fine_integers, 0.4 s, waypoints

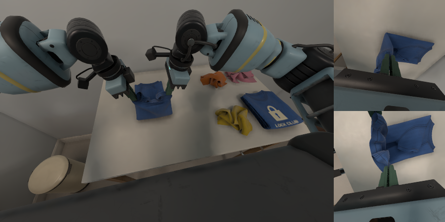R 500 -85 976, 11 21 -97, 99 -1 11, 3. L 501 52 973, 9 -23 -97, 100 2 9, 4. Base. Head -11 54. Camera 192 -15 1282, 57 -12 -81, -20 -98 0
49982,-8467,97577,-21567,-21556,-3591,253,50108,5240,97311,20466,20650,-1437,412,0,0,0,-2004,9479

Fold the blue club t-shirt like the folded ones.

52730,-8423,97982,-21591,-21661,-3694,473,52853,5340,97682,20422,20610,-1204,0,15,2,-1,-2000,9478
